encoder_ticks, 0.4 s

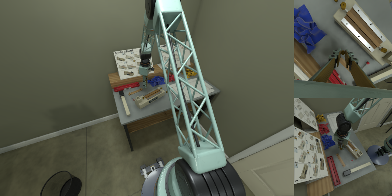R joints 9 50 91 0 38 121, 879 -132 96, 1 0 -100, -77 64 -1, 18. Torso joints 161. Camera 55 180 792, 65 -26 -71, -37 -93 0
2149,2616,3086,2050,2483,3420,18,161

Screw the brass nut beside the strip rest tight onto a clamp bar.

2165,2562,3160,2052,2467,3084,10,161
